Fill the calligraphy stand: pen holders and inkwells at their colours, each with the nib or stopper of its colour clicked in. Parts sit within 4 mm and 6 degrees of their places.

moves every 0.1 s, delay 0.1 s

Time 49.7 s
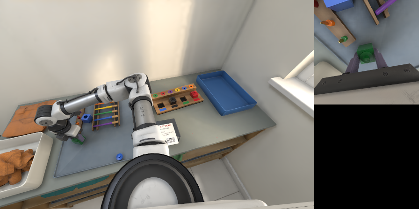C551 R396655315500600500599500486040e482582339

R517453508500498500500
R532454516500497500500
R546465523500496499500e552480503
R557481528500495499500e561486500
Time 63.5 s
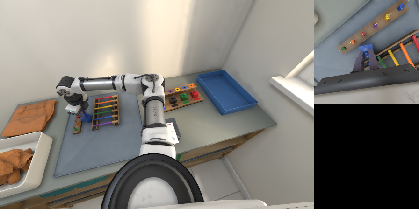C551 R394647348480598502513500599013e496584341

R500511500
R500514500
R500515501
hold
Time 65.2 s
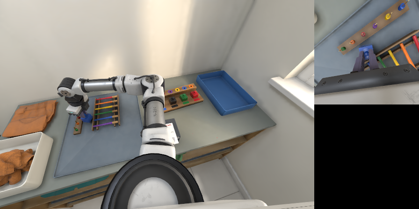C551 R394647348480598502513500599013e496584341

hold
hold
R500502500
R500505500
R500505500
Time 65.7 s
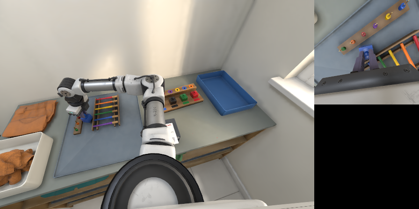C551 R394648348480598503513500599013e496584341

R500503500501500500540
R500501500501500500540
R500500500500500500540
R500500500500500500540
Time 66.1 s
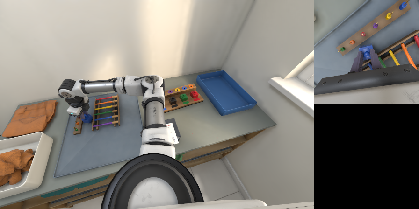C551 R394649348480598503513500599036e496585341

hold
hold
hold
hold
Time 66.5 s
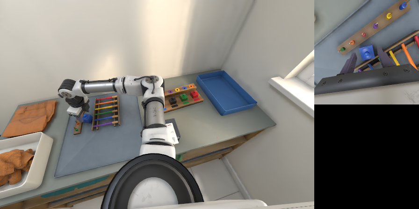C551 R394649348480598503513499599062e496585341

hold
R501502500499500495500
R501504500498500490500
R500510500498500486500
R501514500498500486500
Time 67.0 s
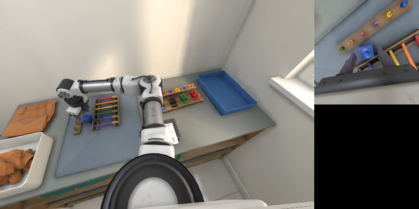C551 R395650348486599502513500599062e492585340

R501514500499500490500
R501511500
hold
hold
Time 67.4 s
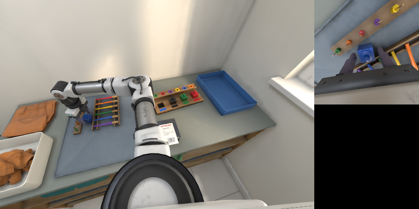C551 R395655348500600500513500599062e484585339

hold
R500500500500500500460
R500500500500500500460
R500500500500500500460
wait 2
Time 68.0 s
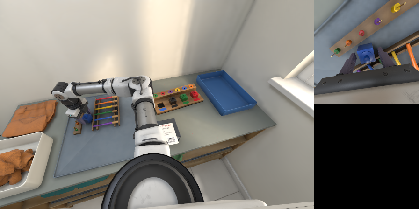C551 R395655348500600500513500599056e484585339

R500500500500500500460
R500500500500500500490
R500500500500500500490
R500500500500500500490
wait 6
R500501500
hold
hold
R500491500e500491501
R502479501
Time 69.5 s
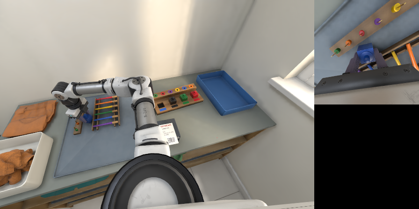C551 R395654348500600500513500599040e484584339

R509461503500502500500
R519451504500506500500
R537455509500511500500e539475503
R553466512500515500500e551481502
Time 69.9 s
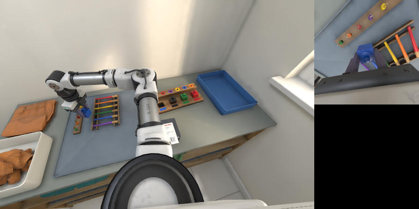C551 R402637350500600501520499598040e492575341

R565481516499518500500e561489499
R568492516499519500500e563496495
R570500517499520500500e563497490
R569500517500520500500e561499486
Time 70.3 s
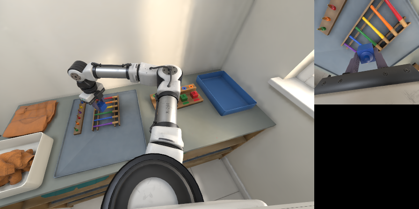C551 R425634355500600500541500591040e511574340

R570501517500520500500e561500481
R569499517500519500500e557498478
R570501516499519499500e554500475
R569499516499519499500e549497473
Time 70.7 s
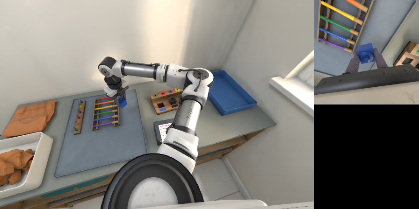C551 R453633362499600501564500576040e536573333

R569500516500520500500e546500471
R569500517500520500500e543499469
R569502517500520500500e537501470
R568508516500519499500e532504471
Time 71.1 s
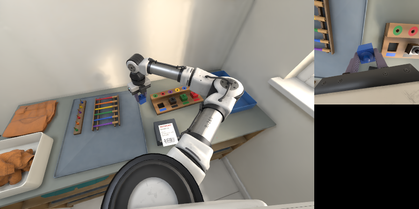C551 R484633370499600500585500553040e558572319

R561517514500517499500e527507474
R551527512500514500500e520513480
R533530508500509500500e512514488
R516527504500505500500
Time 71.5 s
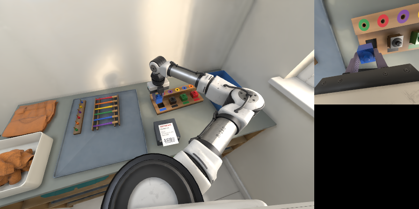C551 R504643374499600500594501535040e567578310

R505519501
R501509501
R500504500
R500502500
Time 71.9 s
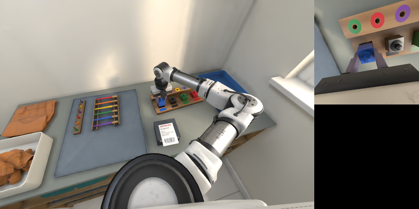C551 R506647375500600500594500534040e568580310

hold
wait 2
R500501500
R500502500
R500505500
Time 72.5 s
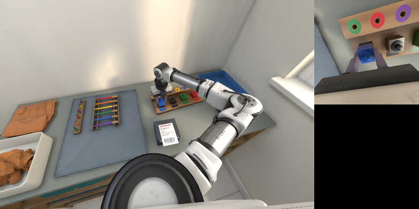C551 R506648375500600500594500534040e567580310

R500507500
R500509500
R500510500
R500510500
